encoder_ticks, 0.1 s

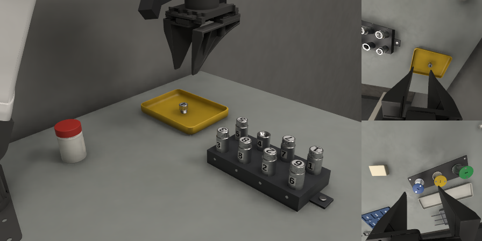R joints 1 29 68 87 92 1, 399 -298 127, -6 -4 -100, -1 100 -4, 75. L joints -4 26 72 81 92 11, 409 321 122, 2 3 -100, -26 97 3, 38. Camera 104 -183 328, 44 77 -47, 85 -52 -4
2063,2373,2821,3035,3098,2056,75,2003,2348,2862,2969,3091,2172,38

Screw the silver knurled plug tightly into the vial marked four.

2063,2373,2821,3035,3098,2056,75,1969,2356,2859,2969,3091,2262,38
